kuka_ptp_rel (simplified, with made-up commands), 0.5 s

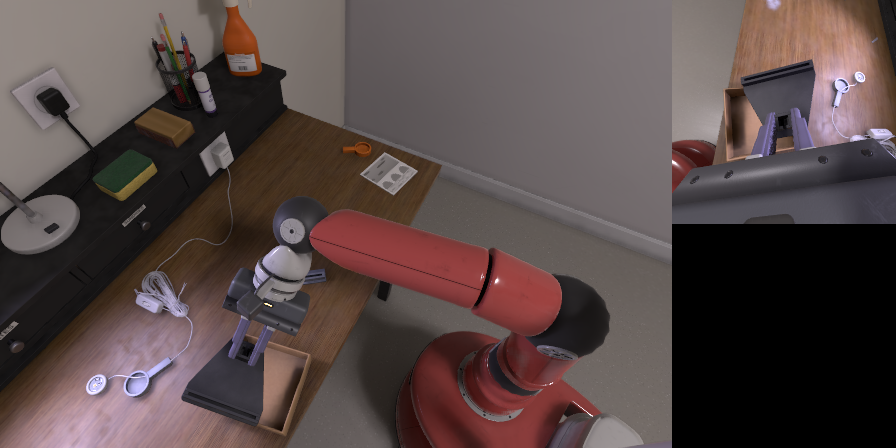R joints 99 -12 122 82 51 79 76, 407 391 95, -6 67 -74, 84 43 33, 20. Torso joints 153. Camera 188 413 662, 41 -41 -81, -72 -69 -1

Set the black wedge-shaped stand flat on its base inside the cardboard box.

PTP_REL {A1 -1.74, A2 1.82, A3 -0.54, A4 2.83, A5 -1.51, A6 -2.02, A7 -0.16}
GRIP(12.6)
